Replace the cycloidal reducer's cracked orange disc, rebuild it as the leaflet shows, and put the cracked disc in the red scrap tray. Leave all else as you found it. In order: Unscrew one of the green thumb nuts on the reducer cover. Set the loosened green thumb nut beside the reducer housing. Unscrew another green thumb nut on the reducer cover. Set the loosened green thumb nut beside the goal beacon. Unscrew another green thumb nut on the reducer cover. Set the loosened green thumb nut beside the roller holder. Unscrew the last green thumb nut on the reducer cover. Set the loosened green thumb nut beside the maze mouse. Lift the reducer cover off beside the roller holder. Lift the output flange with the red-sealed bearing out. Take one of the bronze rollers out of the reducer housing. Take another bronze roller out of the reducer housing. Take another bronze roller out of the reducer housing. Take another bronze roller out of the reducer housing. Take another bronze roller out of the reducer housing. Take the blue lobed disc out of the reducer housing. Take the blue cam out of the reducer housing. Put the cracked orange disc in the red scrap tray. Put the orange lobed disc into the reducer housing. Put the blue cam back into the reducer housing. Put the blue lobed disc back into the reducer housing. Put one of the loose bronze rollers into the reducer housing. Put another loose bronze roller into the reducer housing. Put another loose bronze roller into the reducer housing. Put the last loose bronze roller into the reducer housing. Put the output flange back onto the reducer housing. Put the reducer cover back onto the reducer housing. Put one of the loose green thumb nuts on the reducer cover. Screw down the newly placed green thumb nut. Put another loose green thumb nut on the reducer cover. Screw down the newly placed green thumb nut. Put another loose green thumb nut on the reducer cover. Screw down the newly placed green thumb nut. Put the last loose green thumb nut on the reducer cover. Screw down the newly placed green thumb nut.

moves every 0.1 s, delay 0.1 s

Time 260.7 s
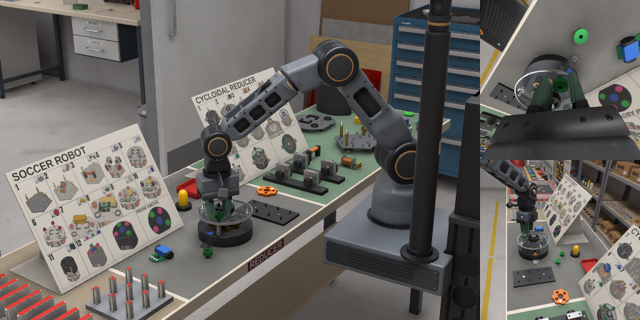C522 R484707665500600500403500476030e555612677

R500500500500559500500
R500499500500559500500
R500499500501559500500
R500500500501560500500
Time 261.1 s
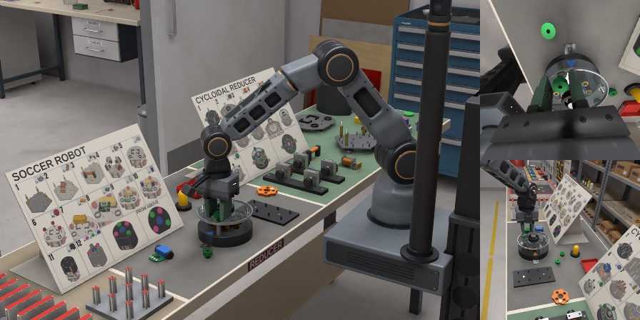C522 R484707665500600500420500560030e555612677

R500500500500558500500
R500500500500559500500
R500500500500559500500
R500500500500559500500
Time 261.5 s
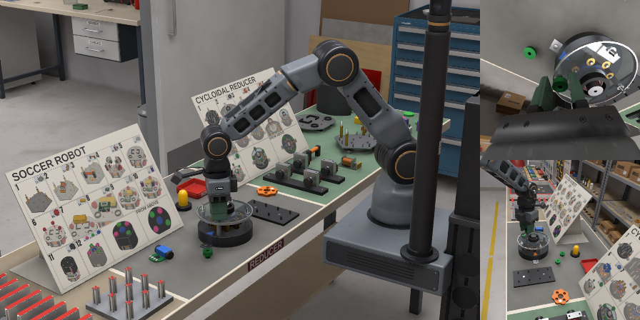C522 R484707665500600500497500600030e555612677

R500500501501559500500
R500500501501560500500
R500500500500559500500
R500500500500559500500
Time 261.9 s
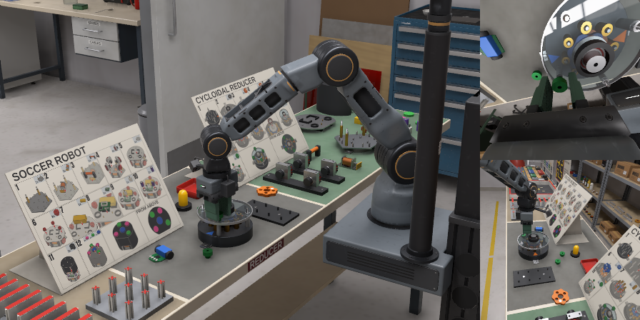C522 R484707665500600500576500565030e555613677

R500500500501559500500
R500500500501559500500
R500500500500559501500
R500500500500555501488
